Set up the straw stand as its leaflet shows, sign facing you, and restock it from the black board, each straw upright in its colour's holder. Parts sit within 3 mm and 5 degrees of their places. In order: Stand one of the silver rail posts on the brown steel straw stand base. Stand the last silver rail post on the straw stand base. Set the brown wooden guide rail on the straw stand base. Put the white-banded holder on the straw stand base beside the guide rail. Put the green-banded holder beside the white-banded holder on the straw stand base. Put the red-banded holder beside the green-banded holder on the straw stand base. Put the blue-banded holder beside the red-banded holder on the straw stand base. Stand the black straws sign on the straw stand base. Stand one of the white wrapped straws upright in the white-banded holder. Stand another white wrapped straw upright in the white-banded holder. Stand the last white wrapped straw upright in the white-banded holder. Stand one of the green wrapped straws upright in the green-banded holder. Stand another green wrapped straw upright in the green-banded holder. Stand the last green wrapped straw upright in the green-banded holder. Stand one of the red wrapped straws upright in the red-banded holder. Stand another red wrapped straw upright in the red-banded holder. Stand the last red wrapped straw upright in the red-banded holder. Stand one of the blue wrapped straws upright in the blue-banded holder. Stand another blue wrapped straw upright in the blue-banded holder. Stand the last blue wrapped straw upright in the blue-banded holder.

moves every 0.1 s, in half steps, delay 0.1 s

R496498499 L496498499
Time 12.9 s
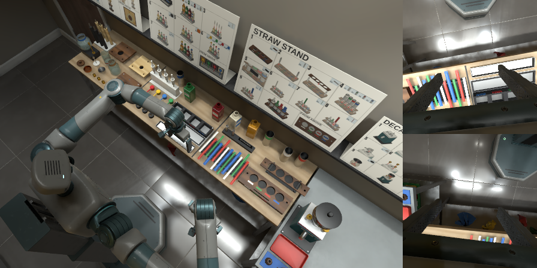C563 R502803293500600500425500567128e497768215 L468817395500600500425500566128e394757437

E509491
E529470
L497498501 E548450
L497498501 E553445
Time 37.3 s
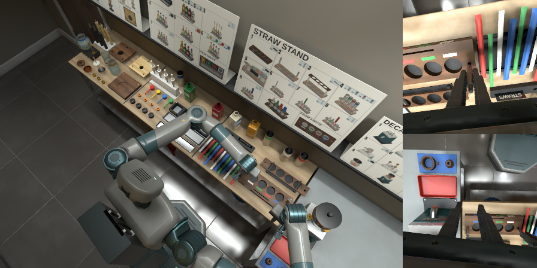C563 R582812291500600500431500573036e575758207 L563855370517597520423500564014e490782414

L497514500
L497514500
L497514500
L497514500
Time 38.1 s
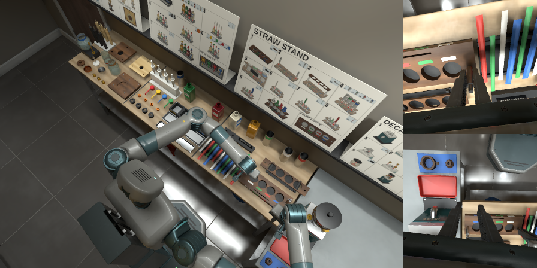C563 R582812291500600500431500573036e575758207 L563860370517596521423500564014e490785413

L497504500
hold
R498498501
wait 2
L497498500
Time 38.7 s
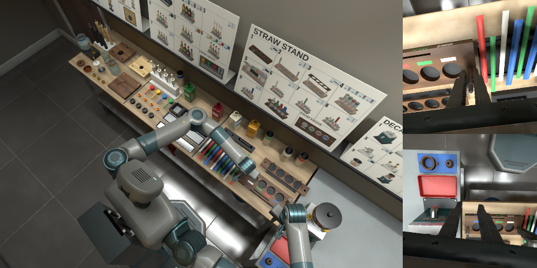C563 R582812291500600500431500573036e575757207 L563861370517596521423500564014e490785413

hold
hold
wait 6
R508514525499514498500 L497498500500500500521
R521532553499528498516
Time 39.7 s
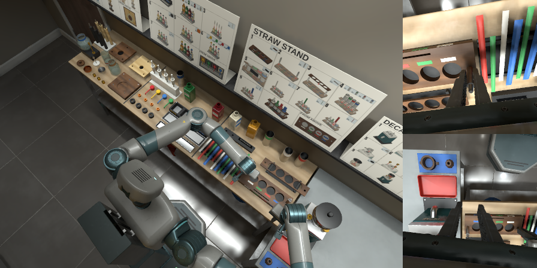C563 R583812291500600500431500573036e575757207 L563861370517596521423500564017e490785413

R538558591500550500500
R550576620500564500532 L498494501
R559588637502574499500e553474633 L496468498
R560594644502580499521e552482650 L493438498
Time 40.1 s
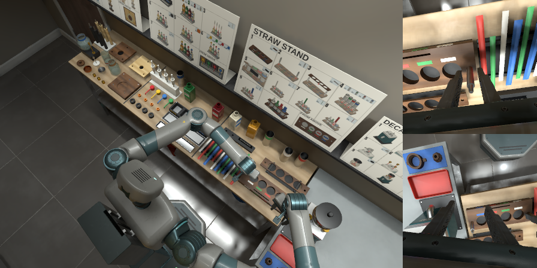C563 R589821304499600499452500588069e581754218 L563861370517596521423500564035e490785413

R562594647503582497500e546492655 L488410502499500496500
R562596647503582497500e540504661 L479398515498502494506
R563596648502582496500e534520666 L459404553501502492500
R563596648502582496500e525530668 L436418594503502492509
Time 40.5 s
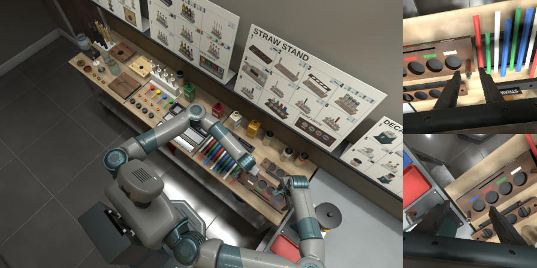C563 R599836327499600499494501600090e588752241 L562848370519596520424502564041e489779416

R565596650502582496500 L416442630505500493500
R563594648503580497500 L404458650506500495509
R559588637503576497500 L398472658507500496500
R551578622503568497500 L397478659509500495509
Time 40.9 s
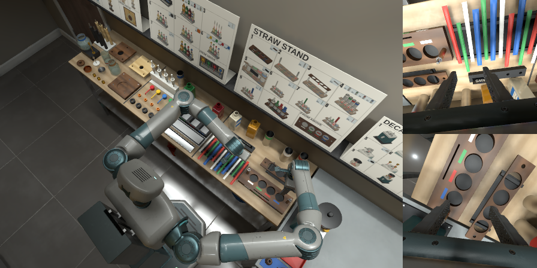C563 R609851350499600499537501593090e592757268 L550839390523595522424503565060e475772431

R539560595502554496500 L397480659509500495500
R527542569502538496500 L397482659509500495505
R517524541503522497500 L395482661509500495500
L395482661509500495500
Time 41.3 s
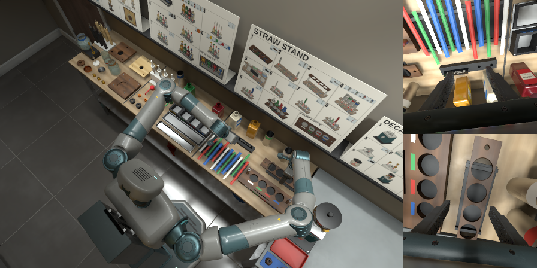C563 R616861364500600499561501579090e590765287 L534836415526593527424503565074e452770447

R502502506502504499500 L397482659509498495500
L397482659510498497500
L398484661510498497500
R499498498 L398484661510500497500
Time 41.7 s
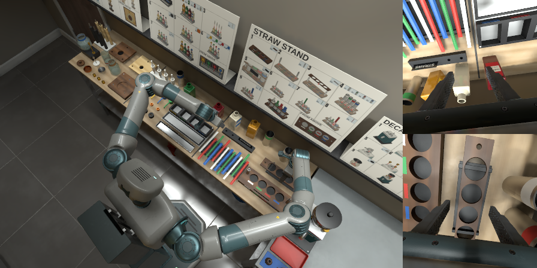C563 R616862366500600500564500577090e590767289 L518833440529591531424502565074e426769456

L398484661509500495500
L397482659509500495500e358500500
Re498500510 L397482659509500495500e363500493
R499498498 L398482661509498495500
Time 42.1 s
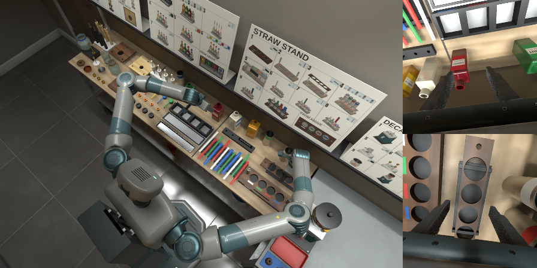C563 R616862366500600500564500577090e590767290 L503831465531588535424501566074e401770458

L397484659509498495500
L397486659509498495500
L398486658510500494500
L400486657510500494500
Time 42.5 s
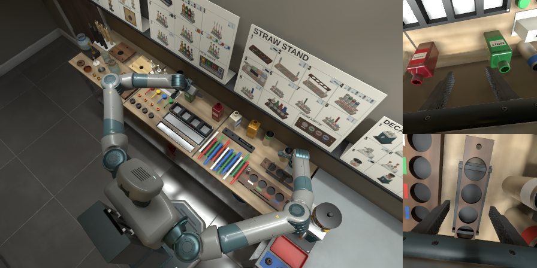C563 R616862366500600500564500577090e590766290 L487829491533586538424500565074e382770456

L400488654510498494500
L399492649510498494500e449506483
L401496637508498494500e460504487
L408498620508498494500e467504489
